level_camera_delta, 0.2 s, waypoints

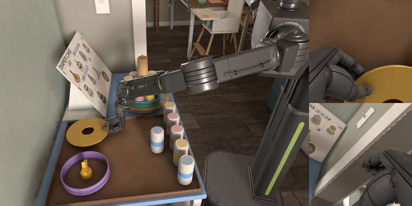R 127 273 1194, -25 97 6, -94 -26 22, 81, tips 13 -10 103, 18 89 104, 3 89 105, -11 90 102, -24 88 86. L -198 613 669, -86 49 -11, -49 -87 -6, 5, tips 13 -29 105, 21 -47 106, 6 -46 106, -8 -34 55, -18 -33 50. Base. Camera 1447, 0 59 81, 100 0 0

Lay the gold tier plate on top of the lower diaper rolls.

R500500500 L500500500500500500496t502479491i497511495m499507495r500500498l501500498 B500500500
